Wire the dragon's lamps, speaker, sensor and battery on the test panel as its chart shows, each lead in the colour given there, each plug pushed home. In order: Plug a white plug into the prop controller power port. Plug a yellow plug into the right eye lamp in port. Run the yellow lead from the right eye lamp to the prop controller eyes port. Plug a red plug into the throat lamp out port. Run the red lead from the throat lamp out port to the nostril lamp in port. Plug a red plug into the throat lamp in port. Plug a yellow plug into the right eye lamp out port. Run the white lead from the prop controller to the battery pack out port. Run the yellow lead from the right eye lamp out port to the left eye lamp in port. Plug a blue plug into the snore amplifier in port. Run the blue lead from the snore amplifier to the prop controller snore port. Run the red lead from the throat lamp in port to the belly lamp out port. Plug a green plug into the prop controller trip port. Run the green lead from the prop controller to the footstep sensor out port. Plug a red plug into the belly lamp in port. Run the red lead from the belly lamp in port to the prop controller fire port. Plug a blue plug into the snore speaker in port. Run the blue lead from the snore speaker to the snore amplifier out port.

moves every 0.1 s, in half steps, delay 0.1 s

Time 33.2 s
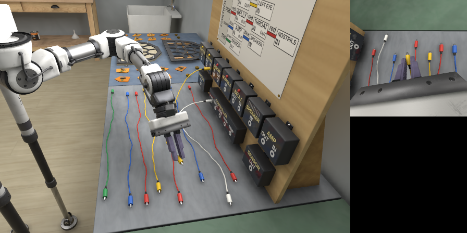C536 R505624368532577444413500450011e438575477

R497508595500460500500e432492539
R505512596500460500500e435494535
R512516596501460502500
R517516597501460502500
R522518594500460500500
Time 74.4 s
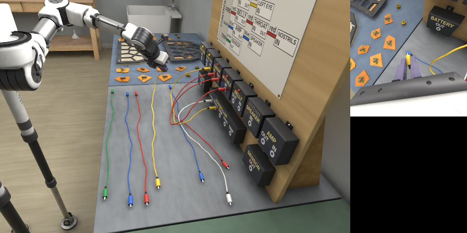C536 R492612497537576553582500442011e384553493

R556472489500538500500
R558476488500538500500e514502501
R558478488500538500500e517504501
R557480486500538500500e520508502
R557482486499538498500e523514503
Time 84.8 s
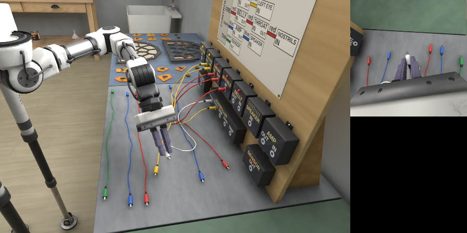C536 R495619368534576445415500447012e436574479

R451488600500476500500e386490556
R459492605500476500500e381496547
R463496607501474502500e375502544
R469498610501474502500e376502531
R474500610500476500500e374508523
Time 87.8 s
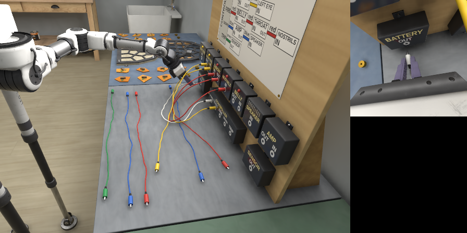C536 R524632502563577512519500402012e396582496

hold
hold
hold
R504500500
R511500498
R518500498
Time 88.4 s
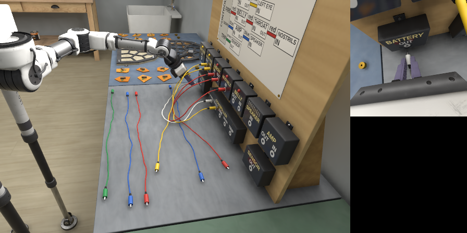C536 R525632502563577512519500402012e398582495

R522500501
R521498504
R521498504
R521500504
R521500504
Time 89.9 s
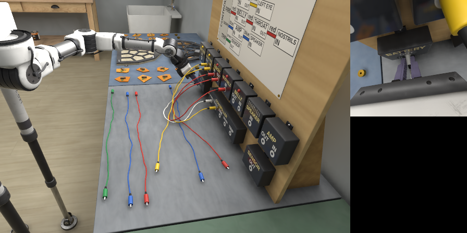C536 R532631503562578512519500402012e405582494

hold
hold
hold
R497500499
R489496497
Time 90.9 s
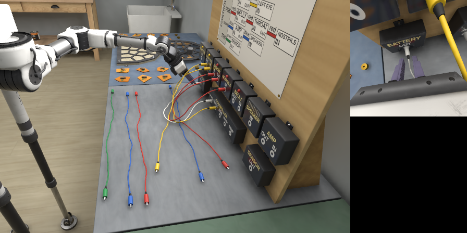C536 R523627501564576510516500401022e397580496

R421452455500532500500
R424456441498536501500
R430462428499538503500
R437466417500538500503
R446472409500538500500
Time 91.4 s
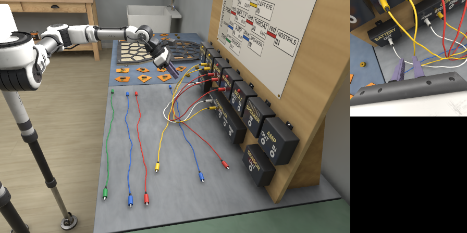C536 R504616487564577492487500401022e378579497

R454480402498538501500
R462486396498538501500
R467490393498538501500e496488500
R473494390500538500500e506484501
R477498390500538500500e515494502
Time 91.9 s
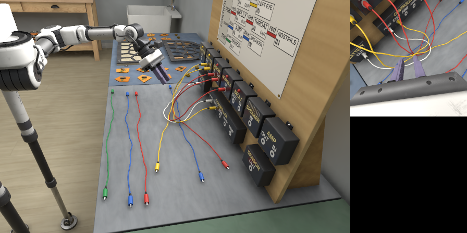C536 R493612462558577472456500410025e371580496

R483504388498538501500e528510504
R487504391498536501500e542508503
R489506390500536500500e550508502
R490510389500538500500e559510501
R494514391500538500500e564510501
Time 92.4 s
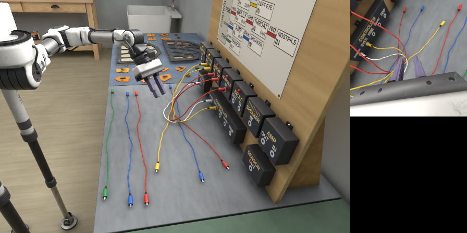C536 R489612433546577455430500429025e379580497

R497516392500536500500e575514496
R500516390498536501500e585514493
R500520390498536501500e589514488
R504522392500536500500e591512484
R505522394499536498500e596512474
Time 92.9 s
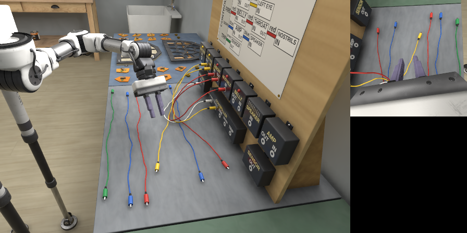C536 R488617405529577443411500455025e398584495

R505530394500536500500e597518471
R507532397500534500500e597516464
R506536407500532500500e590522459
R508534420500530500500e575522461
R504530446500522500500
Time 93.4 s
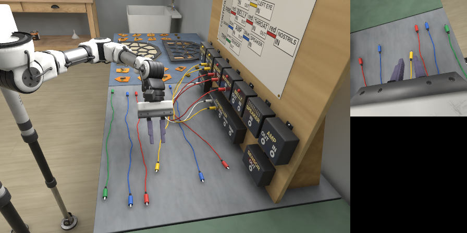C536 R489625380510577437401500484025e423587487

R503524467500514500500
R502512487
hold
hold
hold
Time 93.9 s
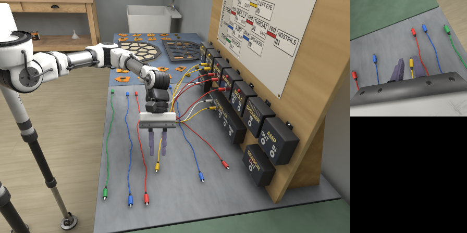C536 R490629374505577436400500493025e431591482

hold
R501516502
R499534503
R498552501500498500500e493526500
R498558501e493524500
R500548500e494518501
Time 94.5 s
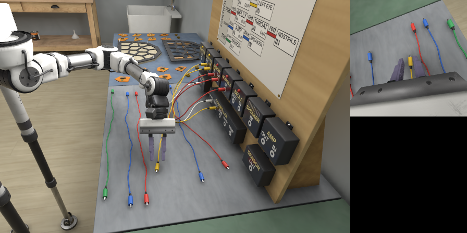C536 R490637374505577436400500492025e430594482

R500528500
R500512500
hold
hold
R500500500500500500475
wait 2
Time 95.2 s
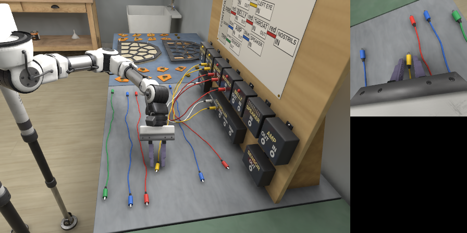C536 R490642374505577436400500492025e429597482

hold
hold
hold
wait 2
R501490502
R500476507500496500500
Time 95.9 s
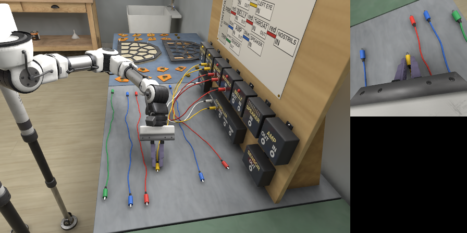C536 R490642374505577436400500492012e429597482

R501460525500490500500
R503448547500482500500
R505444574500474500500e439466538
R507444592500466500500e424466540
R508448601500464500500e417468537
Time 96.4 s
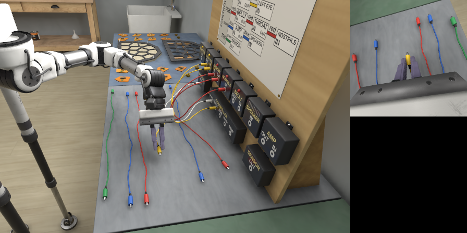C536 R491631386515577438403500477012e422592487

R509450602500464500500e418472531
R510454604500464500500e421472525
R511456606500464500500e424474521
R511456606500464500500e428472516
R511458606500464500500e430472512
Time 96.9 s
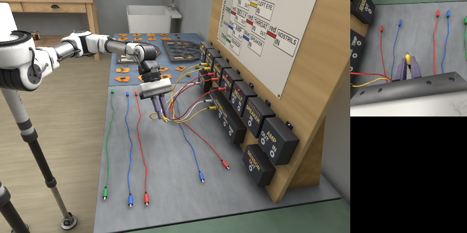C536 R493618412534577446415500447012e401584495

R514456607500464500500e441470508
R513460605500464500500e448474504
R514462607500464500500e450474503
R515460608500464500500e456476501
R516464607500464500500e462474500
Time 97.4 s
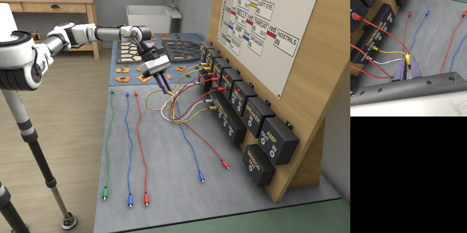C536 R497608439549577459436500423012e386577497

R518466606500464500500e471476499
R519466608500464500500e477470497
R519468608502464499500e486472497
R520472610502464499500e489476497
R524474607500464500500e496476498
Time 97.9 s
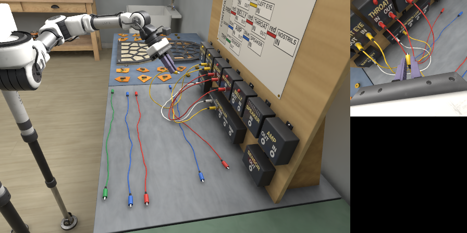C536 R501600464559577474461500408012e379571496

R526478608500464500500e508476498
R531484608500464500500e517474497
R535490607502464499500
R539498605502464499500
R543512593502466499500
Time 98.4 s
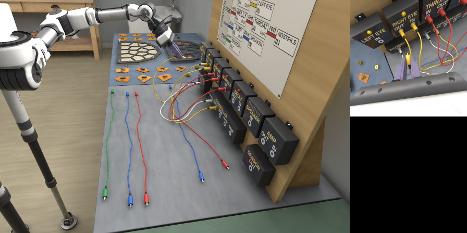C536 R510595495564577496494500400012e382565496

R548524578500468500500e545490496
R551530556500472500500
R547530535503480501500
R537522518502488499500
R524512509
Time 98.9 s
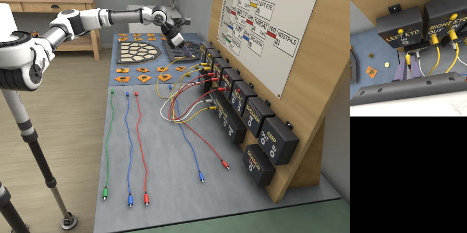C536 R520600510563577510517500401012e394564495

R511504503500498500500
hold
hold
hold
R504500500
R511500498
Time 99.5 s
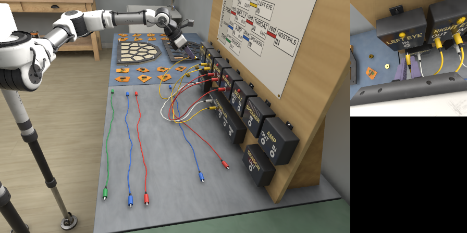C536 R524602511563577512519500402012e397565494

R518500498
R522500501
R524500504
R524500504
R522500505
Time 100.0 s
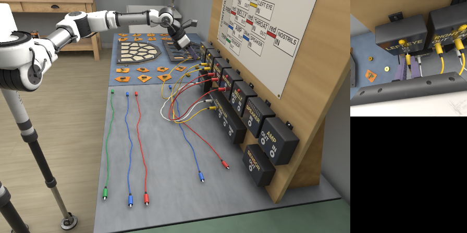C536 R528602511563577512519500402012e401565494

R523500503
R524500504e520496495
R522500505
R515500502
hold
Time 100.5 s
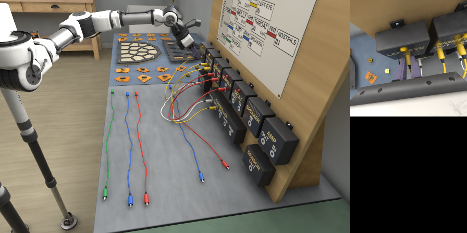C536 R531602512561578512519500402012e406565493

hold
R508500502
R503500501501500494510
hold
hold
hold
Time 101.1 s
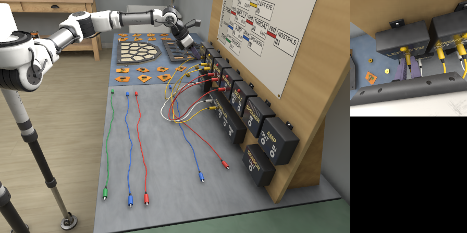C536 R531602512562577512519500402012e405565493

R500500500
R493492500
R486482497
R476466484500506500500
R469456465500512500500
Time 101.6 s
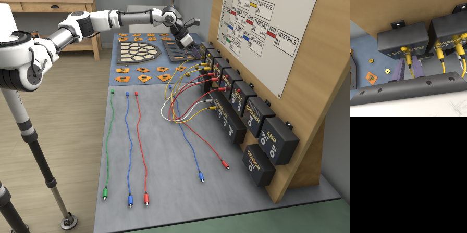C536 R530600512563577512519500402022e403565493

R465456439500520500500e460480503
R470466413500528500500e464486503
R478480396500532500500e476496503
R485490387500534500500e489500502
R490500384498534501500e498504501
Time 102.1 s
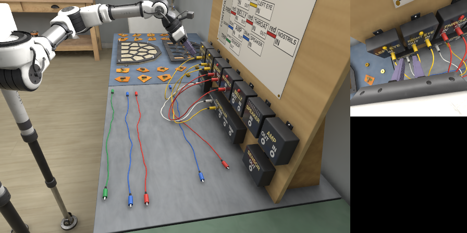C536 R522591495565576501501500400022e395561494

R490504384498534501500e506510501
R493508385500534500500e513516502
R496510383500534500500e519514500
R499512383500534500500e527512498
R499516383498534501500e531514497
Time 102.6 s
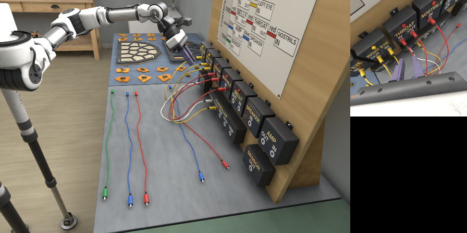C536 R520591468562576484474501403022e396563494

R498518386498532501500e539516495
R498520386500532500500e541516494
R500522385500534500500e546514491
R503522386500534500500
R503524386500532500500
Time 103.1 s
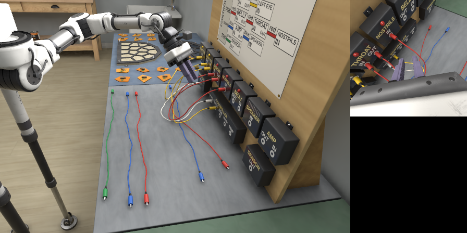C536 R519596436554577465445500417022e406566493

R501526387500532500500e561520481
R502528389500534500500e565520476
R505530389498534501500e569522472
R508536390498532501500e572520465
R508538390500532500500e574522460
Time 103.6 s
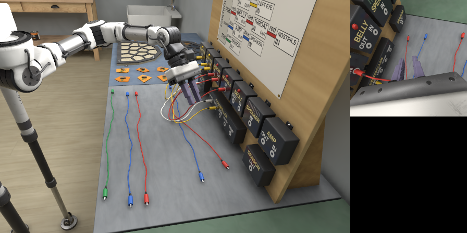C536 R520602410542577452425500434022e422572487

R507540393500532500500e573528458
R508544394500532500500e571534452
R511552399499532498500e571534447
R513562406500532500500e568542442
R516560422500530500500e556538447
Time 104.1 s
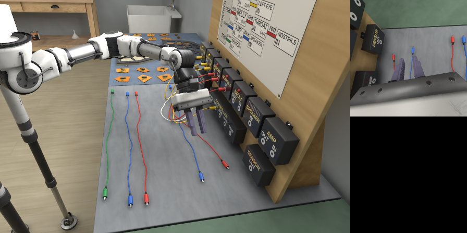C536 R522615379525577441408500461022e441579475

R515566439500526500500
R514554466499518498500
R510534482499512498500
R504516495
hold
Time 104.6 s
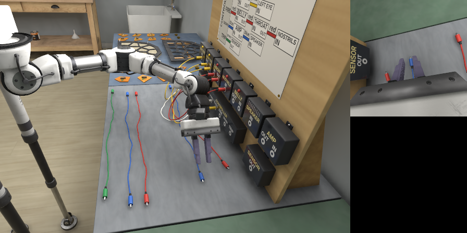C536 R525628366513576437402500480022e451589465

hold
hold
R500516500
R500536500
R500554500
R498560501e500528496
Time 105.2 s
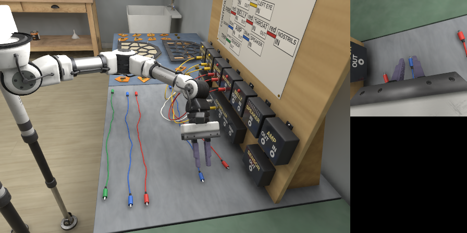C536 R525632366512576437402500481022e451591464

R497548499
R498530501
R500512500
hold
hold
